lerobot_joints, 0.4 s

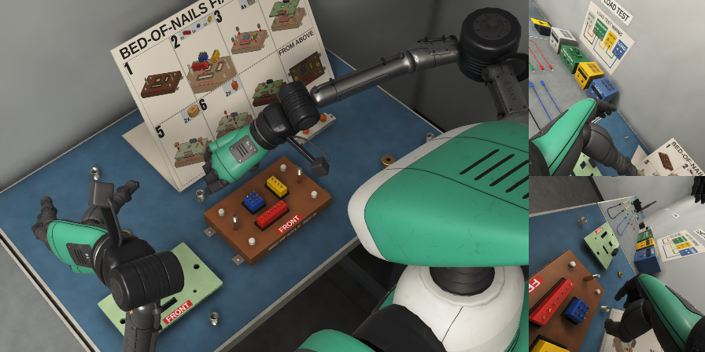R joints 106 47 -102 113 81 -38 -20, 514 -30 79, 43 -1 -90, 12 99 4, 23, tips 16 20 124, 15 73 126, 6 43 74, -10 40 66, -22 39 59. L joints 55 32 9 135 44 -115 105, 466 246 359, 63 -67 -40, -64 -73 23, 96, tips 15 12 123, 21 -106 124, 4 -106 125, -13 -107 122, -28 -104 102. Torso joints 236. Camera -102 498 1156, 42 -43 -80, -73 -68 -1
{"right_j1.pos": 105.6, "right_j2.pos": 47.2, "right_j3.pos": -101.6, "right_j4.pos": 112.8, "right_j5.pos": 80.7, "right_j6.pos": -37.7, "right_j7.pos": -19.5, "right_grip.pos": 24, "right_thumb_x.pos": 15.6, "right_thumb_y.pos": 20.1, "right_thumb_z.pos": 124.0, "right_index_x.pos": 14.8, "right_index_y.pos": 73.4, "right_index_z.pos": 125.5, "right_middle_x.pos": 6.5, "right_middle_y.pos": 43.3, "right_middle_z.pos": 74.2, "right_ring_x.pos": -9.8, "right_ring_y.pos": 40.2, "right_ring_z.pos": 65.6, "right_little_x.pos": -21.6, "right_little_y.pos": 39.4, "right_little_z.pos": 59.2, "left_j1.pos": 54.9, "left_j2.pos": 32.4, "left_j3.pos": 8.8, "left_j4.pos": 135.1, "left_j5.pos": 43.5, "left_j6.pos": -114.8, "left_j7.pos": 104.7, "left_grip.pos": 100, "left_thumb_x.pos": 15.1, "left_thumb_y.pos": 12.0, "left_thumb_z.pos": 123.1, "left_index_x.pos": 21.1, "left_index_y.pos": -105.7, "left_index_z.pos": 124.2, "left_middle_x.pos": 4.0, "left_middle_y.pos": -106.2, "left_middle_z.pos": 125.3, "left_ring_x.pos": -12.5, "left_ring_y.pos": -106.9, "left_ring_z.pos": 121.5, "left_little_x.pos": -28.1, "left_little_y.pos": -104.4, "left_little_z.pos": 102.2, "t1.pos": 235.9}

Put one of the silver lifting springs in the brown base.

{"right_j1.pos": 103.0, "right_j2.pos": 39.2, "right_j3.pos": -104.1, "right_j4.pos": 104.8, "right_j5.pos": 67.9, "right_j6.pos": -33.9, "right_j7.pos": -12.2, "right_grip.pos": 24, "right_thumb_x.pos": 15.5, "right_thumb_y.pos": 20.3, "right_thumb_z.pos": 124.0, "right_index_x.pos": 14.7, "right_index_y.pos": 73.0, "right_index_z.pos": 124.8, "right_middle_x.pos": 6.4, "right_middle_y.pos": 43.2, "right_middle_z.pos": 73.9, "right_ring_x.pos": -9.9, "right_ring_y.pos": 40.2, "right_ring_z.pos": 65.1, "right_little_x.pos": -21.2, "right_little_y.pos": 39.3, "right_little_z.pos": 58.6, "left_j1.pos": 55.1, "left_j2.pos": 32.3, "left_j3.pos": 8.8, "left_j4.pos": 135.0, "left_j5.pos": 43.6, "left_j6.pos": -114.8, "left_j7.pos": 104.7, "left_grip.pos": 100, "left_thumb_x.pos": 15.0, "left_thumb_y.pos": 12.0, "left_thumb_z.pos": 123.1, "left_index_x.pos": 21.1, "left_index_y.pos": -105.6, "left_index_z.pos": 124.2, "left_middle_x.pos": 4.0, "left_middle_y.pos": -106.2, "left_middle_z.pos": 125.3, "left_ring_x.pos": -12.6, "left_ring_y.pos": -106.9, "left_ring_z.pos": 121.5, "left_little_x.pos": -28.1, "left_little_y.pos": -104.4, "left_little_z.pos": 102.2, "t1.pos": 235.8}
